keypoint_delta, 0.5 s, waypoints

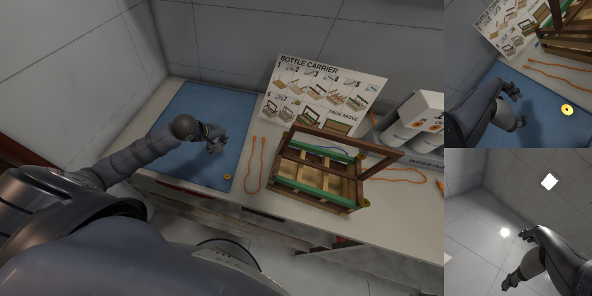R 137 -263 270, 23 2 97, -5 -100 3, 96, tips 15 -12 123, 21 106 124, 4 106 125, -13 107 122, -28 104 102. L -21 540 379, 0 100 0, -64 0 -77, 39, tips 15 -20 124, 24 -74 125, 6 -74 125, -10 -40 66, -21 -39 60. Base. Head 25 55. Camera 644, 0 82 57, 100 0 0

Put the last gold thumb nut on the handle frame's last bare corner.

R501500500i500500500r500500500 L530551422518500484481500515t500500500i500500500m500500500r500499499l500500500 E501499
